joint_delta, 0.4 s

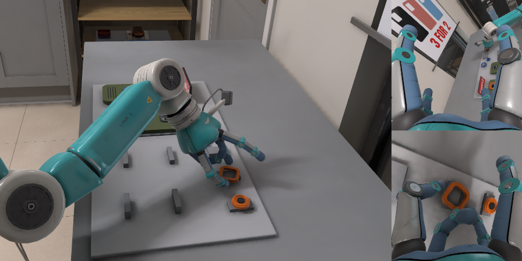R joints 36 21 -23 90 0 -93 150, 588 -293 29, 52 -34 -78, -55 -83 -1, 50, tips 0 -31 123, 73 0 123, 0 32 123, 17 0 79. L joints 36 50 7 105 -62 67 -122, 469 240 394, 29 -95 -7, -96 -29 4, 126, tips 0 73 123, 73 0 123, 0 -73 123, -73 0 123. Torso joints 461. Base. Camera 277 -808 511, 35 75 -55, 92 -39 6

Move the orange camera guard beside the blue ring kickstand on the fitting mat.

R498500500500500502500488t500508500i499500500m500496501r500500500 B500500500
